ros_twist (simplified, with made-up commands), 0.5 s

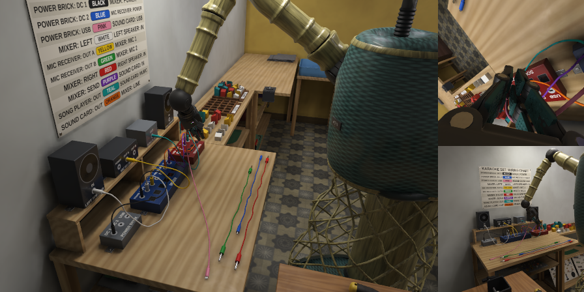R 624 -356 157, -33 -44 -83, 90 11 -42, 7. Base. Camera 741 909 762, -14 -87 -46, -99 15 2

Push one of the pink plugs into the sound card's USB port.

twist: {linear: {x: 0.144, y: -0.026, z: -0.014}, angular: {x: -0.08, y: -0.68, z: -1.02}}
gripper: {position: 0.000}
cmd_vel: {linear: {x: 0.000, y: 0.000}, angular: {z: 0.000}}
